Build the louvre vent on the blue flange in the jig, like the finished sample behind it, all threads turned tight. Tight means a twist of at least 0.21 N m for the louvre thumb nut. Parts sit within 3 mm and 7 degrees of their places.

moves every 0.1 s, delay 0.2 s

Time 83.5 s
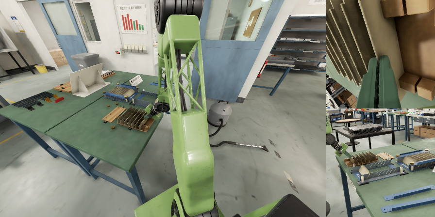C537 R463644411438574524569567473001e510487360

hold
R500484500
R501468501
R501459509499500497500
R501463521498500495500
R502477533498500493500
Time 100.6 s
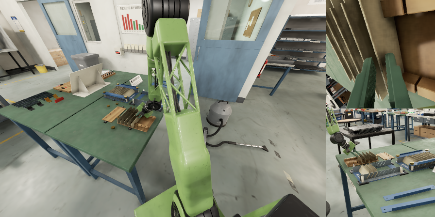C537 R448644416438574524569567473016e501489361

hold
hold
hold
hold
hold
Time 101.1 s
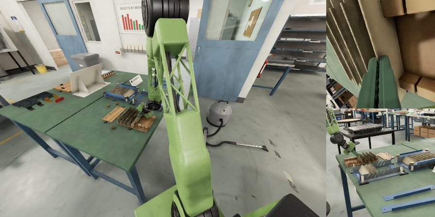C537 R448644416438574524569567473001e501489361

hold
R500484500
R500468502499500499500
R502460509499500497500
R502464519499500496500
R502476528498500494500
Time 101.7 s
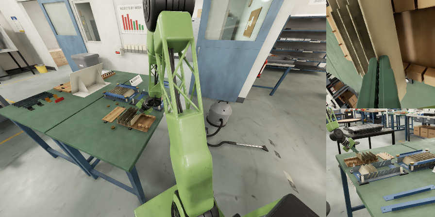C537 R448636417439575524570566473001e503486355

R503490535497500492500
R503501539497500491500
R504502539497500491500
R503502538497500491500
R503504540496500491500
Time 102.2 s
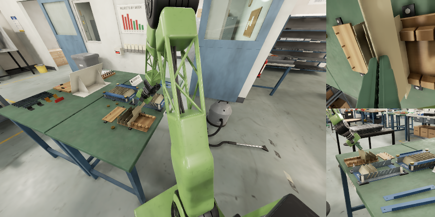C537 R450628434449584519578554470001e505484352

R504503542497500490500
R505504544497500490500
R505504547496500489500
R505504550496500488500
R505504552496500487500
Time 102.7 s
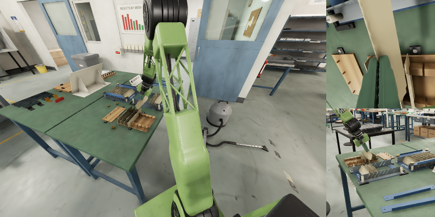C537 R452630456465593513587537467001e501492366

R505504552496500487500
R505504552496500488500
R506504551496500488500
R508507546496500489500
R510511538497500490500
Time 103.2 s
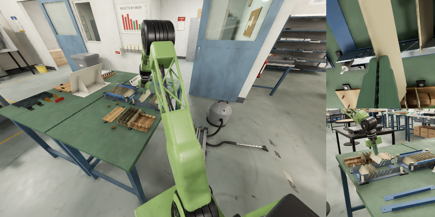C537 R455632484488599504593513465001e494508385

R511513521498500494500
R510512505
R507507498
hold
hold
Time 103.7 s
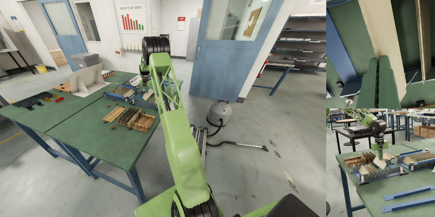C537 R460638497499600500593501464001e491522399

hold
R502501499500500499500
R503504499
R504506498
R506508498
R509510497
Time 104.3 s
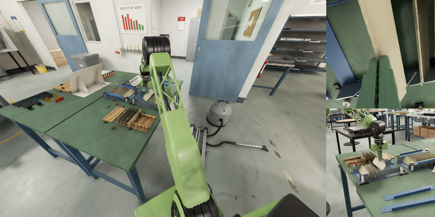C537 R461639497500600500593500464001e492522399

R511513496
R511513495
R510512495
R507509497
R505506498
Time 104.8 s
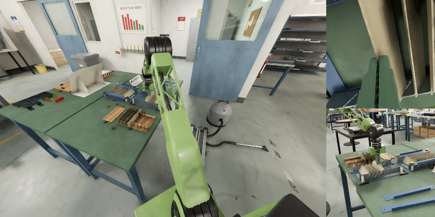C537 R466645495500600500593500464001e494522400

R503503499
R502502500500500500510
R501501500500500500507
hold
hold
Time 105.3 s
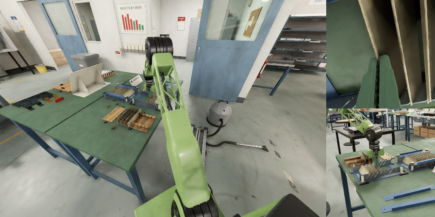C537 R468648494500600500593500464013e495522401

hold
hold
R500490500
R499481497500500501500
R496477482502500504500
R492481467503500508523
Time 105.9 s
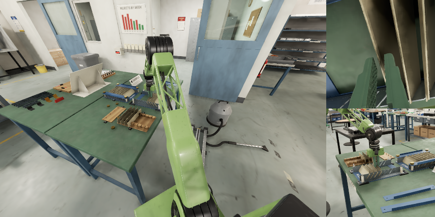C537 R468646494500600500593500464013e495522400

R489485454504500511500
R488493450504500513500
R487497447505500513500
R487496447505500513500
R488496450504500512500
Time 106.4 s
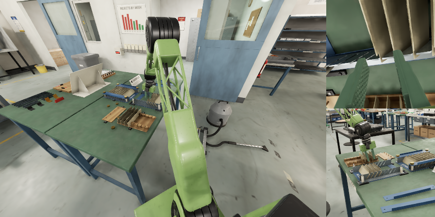C537 R462638470480598508591522465036e500502380

R489496453504500512500
R489496457503500511500
R491496461503500510500
R491498463503500510500
R491497463503500509500
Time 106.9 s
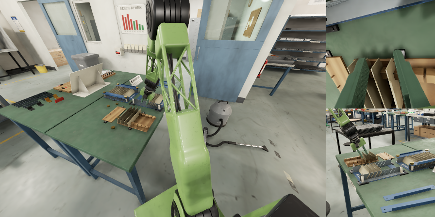C537 R456636446461590516584543467036e503491364

R491496464503500509500
R491496464503500509500
R492496463503500510500
R491496463503500510500
R492496467503500508500
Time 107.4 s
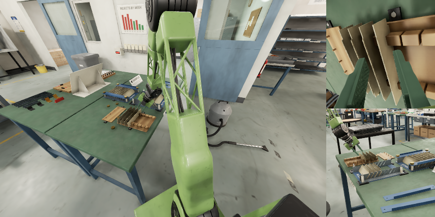C537 R452634426446581522576558470036e505485354

R494498474502499506500
R496499483501499505500
R498499493
hold
R500500500500500500500
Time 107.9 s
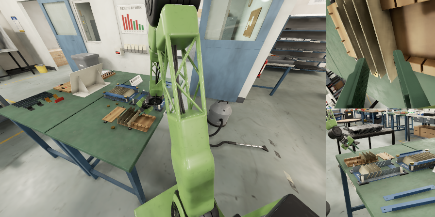C537 R449633414438574524569567473036e505483350

hold
hold
R496505503500500500480
R493510506
R489516509
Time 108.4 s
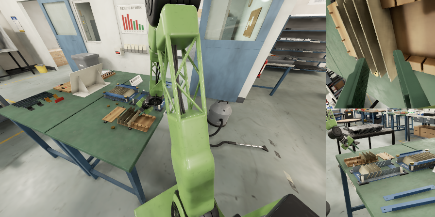C537 R448634414437574524569567473036e504483351

R487517509
R487517508
R489514505
R491511504
R493508503
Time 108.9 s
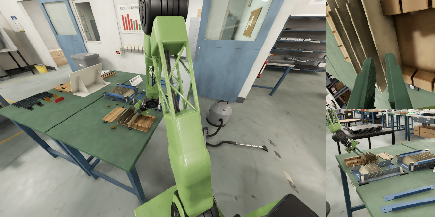C537 R442642418438574524569567473016e498489360

R497504501
hold
hold
R500500500500500500484
hold
hold
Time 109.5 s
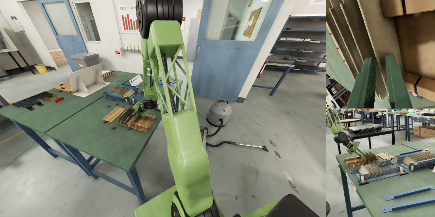C537 R440644419438574524569567473016e496491362

hold
hold
hold
hold
hold
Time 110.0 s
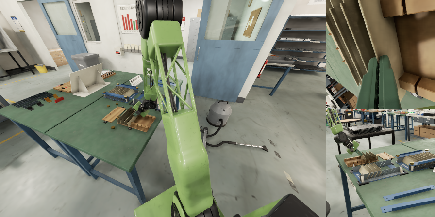C537 R440644419437574524569567473001e496491362

R500484500
R501468502500500499500
R502461508499500497500
R502465517498500496500
R502475526498500495500
R503489531498500493500
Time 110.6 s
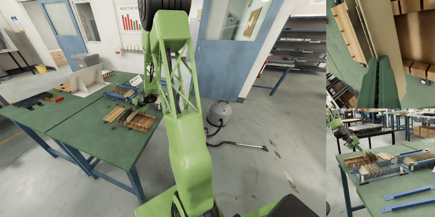C537 R441632422440576523571565472001e500485353

R503501536497500491500
R504502537497500491500
R504502538497500492500
R504503538497500491500
R504504539497500490500
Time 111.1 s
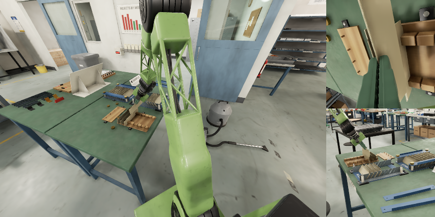C537 R443628439451585519580552469001e500486355

R504504541497500490500
R505504545496500490500
R506504549496500488500
R506504552496500487500
R506503553496501488500
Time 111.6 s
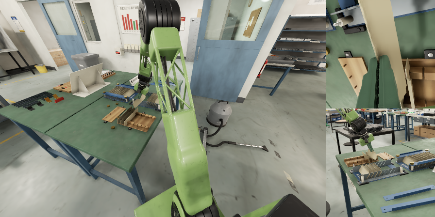C537 R445630465470595511589532466001e495498373

R506503552496501488500
R506503552496500488500
R507506548496500488500
R510510543496500489500
R511512528498500492500
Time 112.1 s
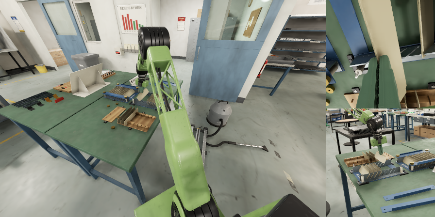C537 R449632493493600502593508464001e488517394

R512514511
R509508499
R504504498
hold
hold
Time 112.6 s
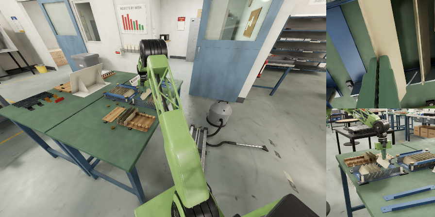C537 R454638500500600501593501464001e488525400

R501502499499499499500
R502505498
R504507498
R506507497
R509510496
R510513496
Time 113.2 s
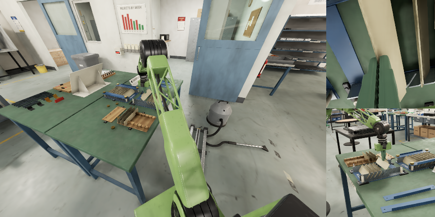C537 R455640499500600500594500465001e488525401

R511513496
R510512496
R508509497
R506506498
R503503499
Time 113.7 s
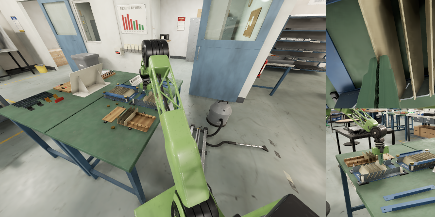C537 R460646497500600500594500465001e490525402

R501502499500500500510
R501501500500500500507
hold
R500500500
hold
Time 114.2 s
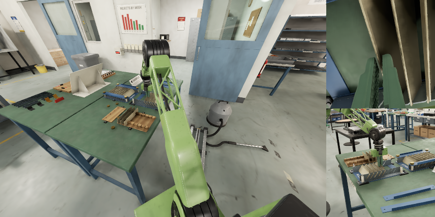C537 R462648496500600500594500465013e491525402

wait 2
R500490500
R499481497
R496477483502500504500
R491481467503500509523
R489485454504500511500
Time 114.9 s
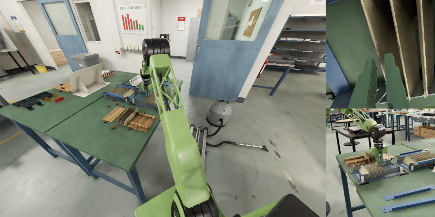C537 R462644496500600500594500465013e491523400

R487493450504500512500
R487497448505500513500
R487496448505501514500
R487496449504500513500
R488496451504500512500
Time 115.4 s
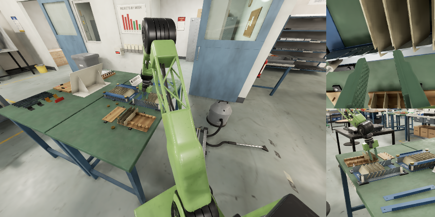C537 R455638473481598508591521465036e496505382

R489496456503500511500
R490496460503500510500
R490497464503500510500
R491497464503500509500
R491496465503499509500
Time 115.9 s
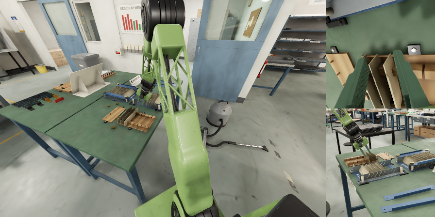C537 R449636446459590516584544468036e500491363

R491497465503499509500
R492496465503500509500
R491496464503500509500
R492497467503500509500
R493497474502500507500
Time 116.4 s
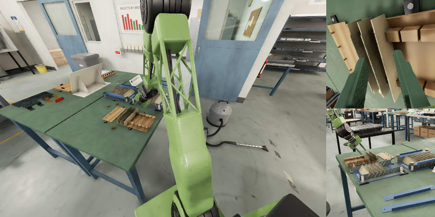C537 R444634427445580522575560471036e501485354

R496498483501500504500
R498499492501500502500
hold
hold
R496505503499500500480
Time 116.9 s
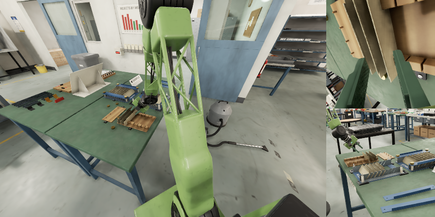C537 R442633417438574525569567473036e501484351

R492511506
R488516509
R487517510500499500500
R487517509
R489515506
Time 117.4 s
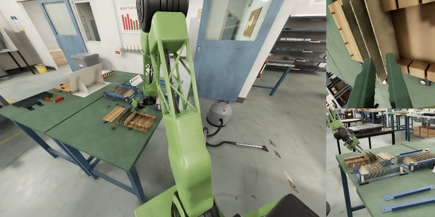C537 R438638419438575524569567473016e496488357

R492510503
R494508502
R496504501
hold
hold
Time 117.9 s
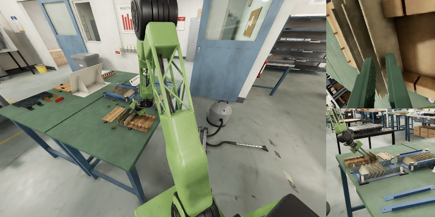C537 R433644422438575524570567473016e492492363

R500500500500500500484
hold
hold
hold
hold
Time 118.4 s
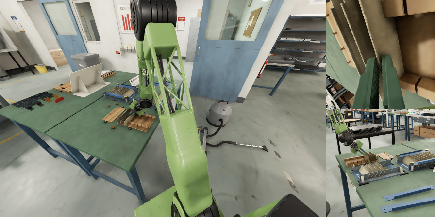C537 R433644422438575524570567473002e492492363

hold
hold
hold
R500484500
R501469502
R502461508500500498500
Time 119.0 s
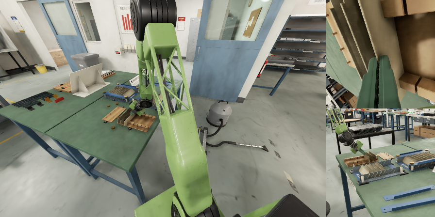C537 R433642422438575523570567473001e493491360

R502465517499500496500
R502475524498500494500
R503489530497500493500
R503500535497500492500
R505502537497501492500
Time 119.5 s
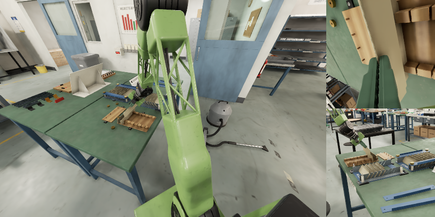C537 R434628432444580521575560471001e497486353

R505502537497501491500
R504503538497500491500
R505503539497500491500
R506504542497500490500
R505504545496500489500
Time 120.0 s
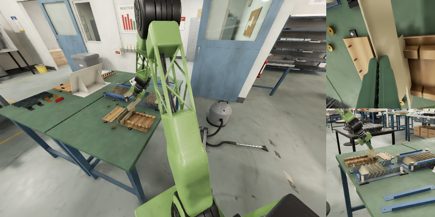C537 R436629452458589516583545468001e494493365

R505503548496500488500
R506504551496500488500
R507504552496500488500
R507504552496500488500
R507503552496500487500
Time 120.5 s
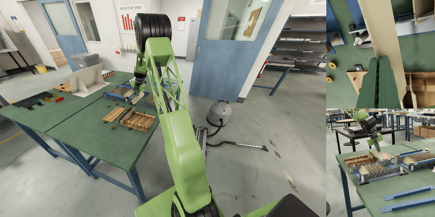C537 R440631478478597507591523465001e489507383

R508506549496500488500
R510510543496500489500
R512512529498500492500
R511513512
R509509500
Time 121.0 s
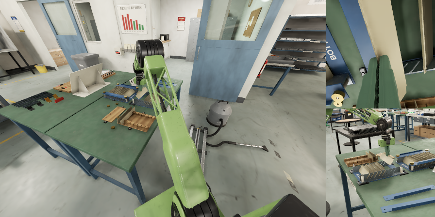C537 R444634501498600500593502464001e484525399

R504504498500500500500
hold
hold
hold
R501502499
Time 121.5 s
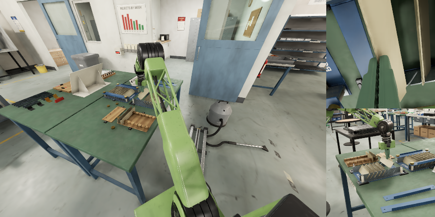C537 R447638502500600500593501464001e484528402

R503504498499500499500
R505506498
R506508498500500500500
R509510497
R510513496
R511514495
